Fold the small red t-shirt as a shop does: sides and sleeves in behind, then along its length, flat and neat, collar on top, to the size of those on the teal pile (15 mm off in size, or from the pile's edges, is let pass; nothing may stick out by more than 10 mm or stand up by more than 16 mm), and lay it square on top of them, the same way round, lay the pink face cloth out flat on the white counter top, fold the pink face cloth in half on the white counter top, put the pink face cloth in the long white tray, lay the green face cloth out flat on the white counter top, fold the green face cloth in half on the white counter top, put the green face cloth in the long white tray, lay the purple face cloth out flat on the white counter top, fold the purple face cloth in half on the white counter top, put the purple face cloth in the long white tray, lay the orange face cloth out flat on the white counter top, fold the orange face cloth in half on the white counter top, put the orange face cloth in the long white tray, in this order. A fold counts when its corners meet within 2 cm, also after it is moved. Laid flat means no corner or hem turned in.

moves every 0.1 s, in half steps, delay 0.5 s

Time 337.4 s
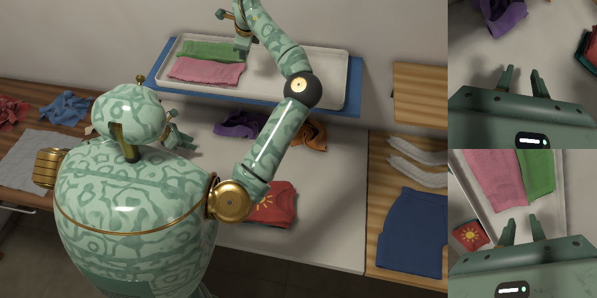C548 R509693525497592540529463588030e541661439 L463789518572567516529492405037e359759475

L526500566490498499500
L517498541
L506498514
hold
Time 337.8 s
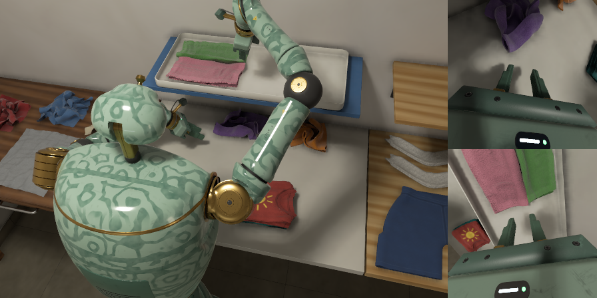C548 R509693525497592540529463588030e541661439 L469792534572569512530485406037e373754482

L498496501500500500500
L500498500
hold
hold
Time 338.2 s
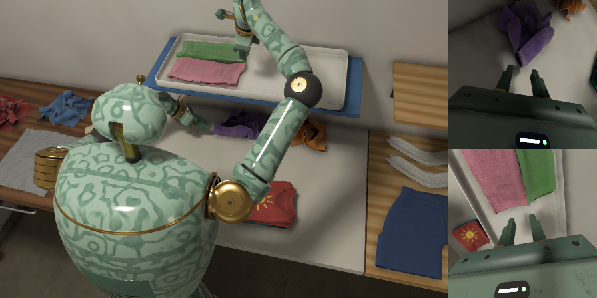C548 R509693525497592540529463588030e541661439 L473792543572569509530481407037e383750486

hold
L499498498
hold
hold
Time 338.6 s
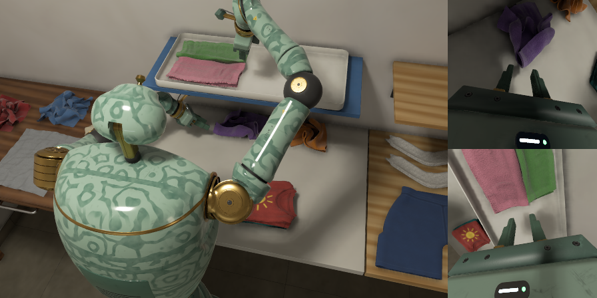C548 R509693525497592540529463588030e541661439 L473792543572569509530481407037e383750486

hold
L507498506500500500495
L514498515
L524502518
L529506515
L530512511
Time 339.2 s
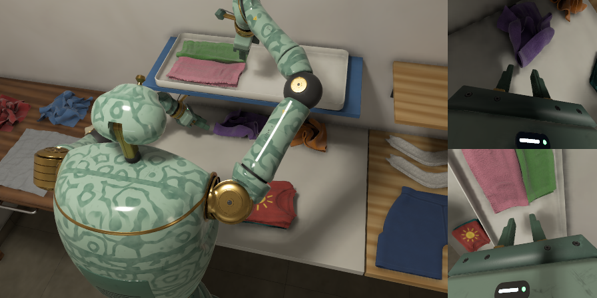C548 R509693525497592540529463588030e541661439 L473792543572569509530481407037e383750486

L529520509
L528522504
L523520501
L513512500
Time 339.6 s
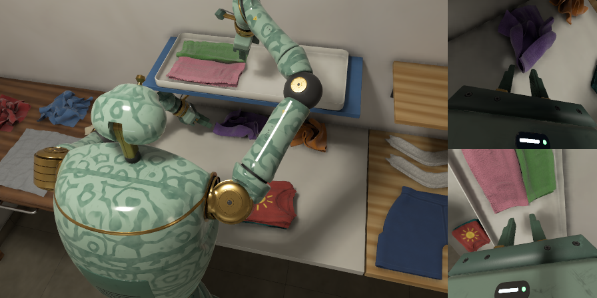C548 R509693525497592540529463588030e541661439 L477792547572569509530481407032e390747487

hold
hold
hold
hold
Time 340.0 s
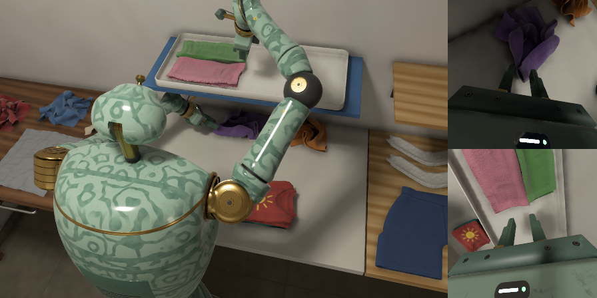C548 R509693525497592540529463588030e541661439 L482797548572569509530481407032e400745486

hold
hold
L499498502
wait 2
L501500498
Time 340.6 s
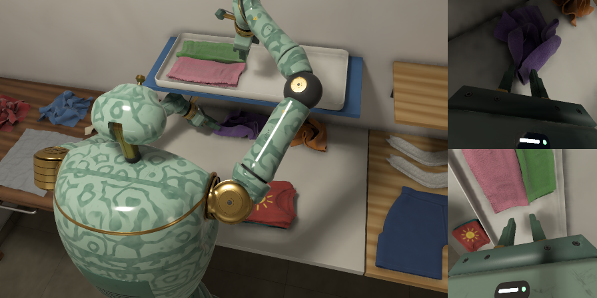C548 R509693525497592540529463588030e541661439 L483797548571569510531481407032e401744486

hold
L501500498500500500490
L502500501
L502502501500500500490
L502502501500500500490
L500500500500500500496
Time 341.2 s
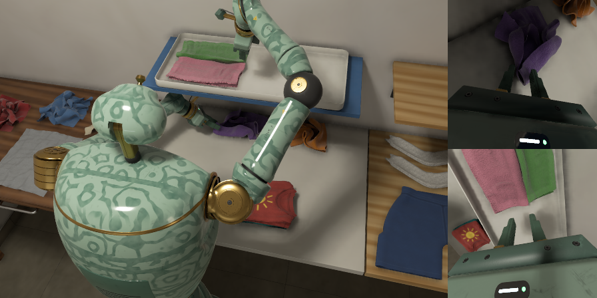C548 R509693525497592540529463588030e541661439 L483797549571569510531481407032e401744486

hold
L498500499500500500503
L500500500500500500495
hold
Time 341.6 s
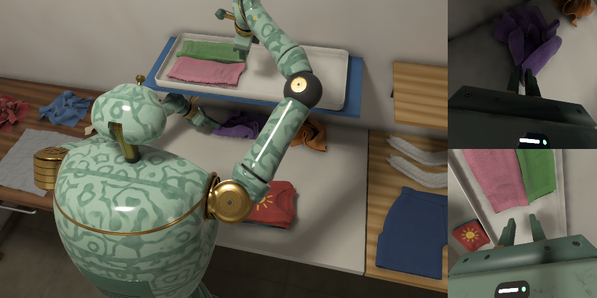C548 R509693525497592540529463588030e541661439 L483798549571569510531481407012e403743486

L500498500
hold
hold
hold
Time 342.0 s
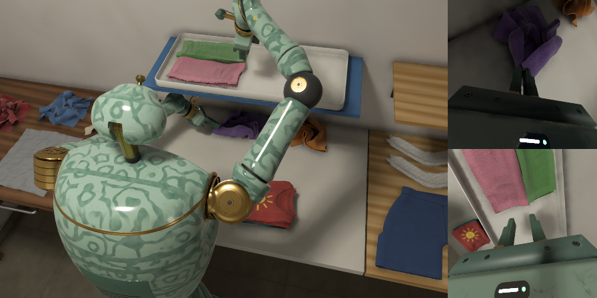C548 R509693525497592540529463588030e541661439 L483798549571569509531481407007e403743486

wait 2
B496501500
B485502500
B470505499
B456507499
B447510498
B444510499
